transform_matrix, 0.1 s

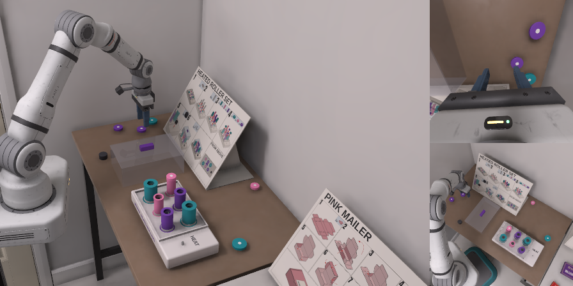R 444 399 83, 0 0 -100, -30 95 0, 54. Base. Camera 349 -1252 1085, 19 81 -56, 98 -19 5
matrix: -0.954 -0.299 0.001 0.444 -0.299 0.954 -0.004 0.399 0.000 -0.004 -1.000 0.083; gripper: 0.054
base: 0.000 0.000 0.000

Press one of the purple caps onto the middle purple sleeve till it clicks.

matrix: -0.954 -0.301 0.000 0.439 -0.301 0.954 0.003 0.439 -0.001 0.002 -1.000 0.054
